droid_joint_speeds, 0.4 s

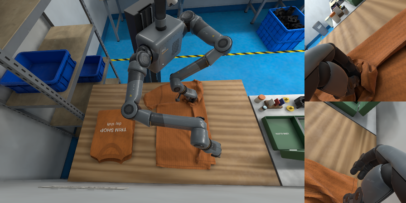R joints 43 65 -38 95 74 -62 4, 649 -295 132, -7 -3 -100, 88 47 -8, 40, tips 17 19 124, 26 75 125, 6 75 124, -15 75 121. L joints 90 14 -107 117 63 -102 168, 380 -49 22, 7 7 -100, -75 -66 -9, 0, tips 17 -52 118, 24 -56 124, 6 -59 125, -13 -52 121. Torso joints 594. Base. Camera 565 -568 957, -38 30 -87, 73 68 -8

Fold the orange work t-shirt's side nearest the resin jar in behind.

[0.00, 0.00, 0.00, 0.00, 0.00, 0.00, 0.00, 0.58, 0.000, 0.000, 0.000, 0.000, 0.000, 0.000, 0.000, 0.000, 0.000, 0.000, 0.000, 0.000, 0.00, 0.14, 0.15, 0.11, 0.03, 0.13, -0.14, 1.00, 0.000, 0.000, 0.000, 0.000, 0.000, 0.000, 0.000, 0.000, 0.000, 0.000, 0.000, 0.000, 0.000, 0.000, 0.000, 0.000]
